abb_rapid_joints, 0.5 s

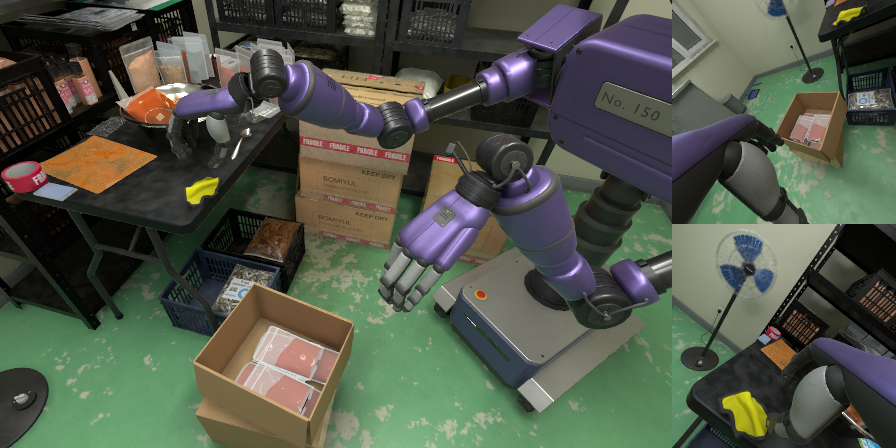R joints 73 21 -12 65 -7 -81 35, 1106 -658 843, 21 -17 -96, 73 -63 27, 61, tips 26 38 218, 37 125 220, 7 125 219, -22 126 213, -48 130 191. L joints 51 -18 -34 100 -11 -117 32, 737 -79 726, -12 0 -99, -99 0 12, 168, tips 26 19 216, 37 -182 218, 7 -183 219, -22 -184 213, -49 -181 180. Torso joints 227. Camera 1219 294 1402, -39 -63 -68, -86 50 3
T_ROB_R: MoveAbsJ [73.5,21.4,-12.3,65.1,-7.3,-80.8,35.4], vmax, fine, tool0;
T_ROB_R: g_MoveTo 60.6;
T_ROB_R: Set_thumb [26.4,38.2,217.7];
T_ROB_R: Set_index [37.0,125.1,219.6];
T_ROB_R: Set_middle [7.3,124.9,219.4];
T_ROB_R: Set_ring [-21.9,126.1,213.0];
T_ROB_R: Set_little [-48.2,129.7,191.1];
T_ROB_L: MoveAbsJ [50.6,-18.1,-34.3,100.0,-11.3,-116.5,31.9], vmax, fine, tool0;
T_ROB_L: g_MoveTo 168.0;
T_ROB_L: Set_thumb [26.3,18.5,216.2];
T_ROB_L: Set_index [36.8,-182.4,218.3];
T_ROB_L: Set_middle [7.0,-183.0,219.2];
T_ROB_L: Set_ring [-21.9,-184.0,212.7];
T_ROB_L: Set_little [-49.1,-180.8,180.0];
Set_torso [227.3];

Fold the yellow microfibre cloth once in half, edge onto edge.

T_ROB_R: MoveAbsJ [72.7,21.7,-11.7,68.3,-7.1,-85.1,35.0], vmax, fine, tool0;
T_ROB_R: g_MoveTo 60.4;
T_ROB_R: Set_index [37.1,124.6,219.7];
T_ROB_R: Set_ring [-21.6,126.6,213.7];
T_ROB_R: Set_little [-48.1,130.0,190.7];
T_ROB_L: MoveAbsJ [50.5,-18.0,-34.3,100.1,-11.4,-116.4,32.0], vmax, fine, tool0;
